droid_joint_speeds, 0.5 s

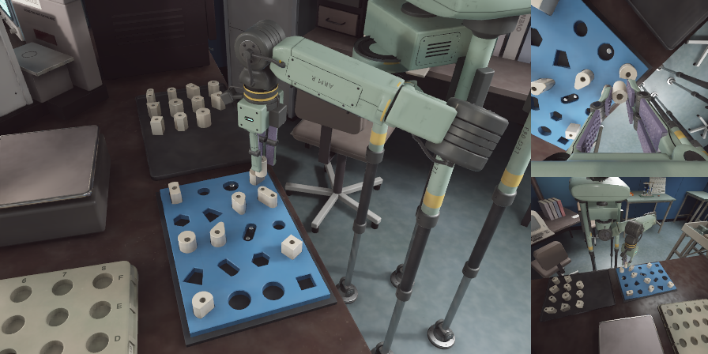R joints -87 105 63 128 61 100 1, 538 99 100, 0 -1 -100, -75 -66 1, 22. Torso joints 604. Base. Camera 753 801 659, -23 -73 -64, -95 31 0

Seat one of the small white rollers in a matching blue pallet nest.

[-0.36, 0.00, 0.16, -0.24, 0.13, -0.01, 0.53, 0.88, 0.001, 0.000, 0.000, 0.000]
